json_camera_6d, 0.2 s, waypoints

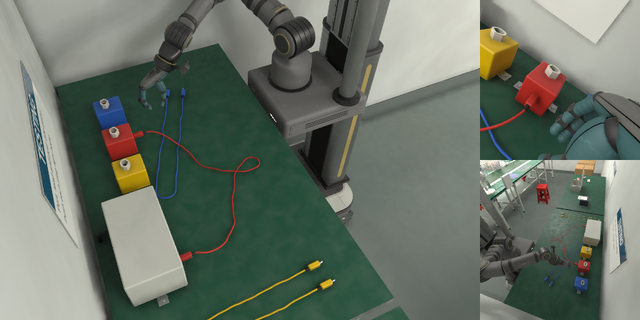R -252 -164 1247, 8 78 62, -95 25 -20, 24, tips 13 21 104, 18 58 105, 4 58 105. Base. Camera 940, -1 -64 -77
{"arm": {"position": [-0.252, -0.164, 1.247], "rotation": [0.311, 0.570, -0.761, -0.947, 0.253, -0.197], "gripper": 0.024, "thumb": [0.013, 0.021, 0.104], "index": [0.018, 0.058, 0.105], "middle": [0.004, 0.058, 0.105]}, "base": [0.000, 0.000, 0.000]}

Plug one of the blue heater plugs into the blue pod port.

{"arm": {"position": [-0.251, -0.176, 1.258], "rotation": [0.580, 0.458, -0.673, -0.802, 0.464, -0.375], "gripper": 0.025, "thumb": [0.013, 0.021, 0.104], "index": [0.018, 0.059, 0.106], "middle": [0.004, 0.058, 0.105]}, "base": [0.000, 0.000, -0.001]}
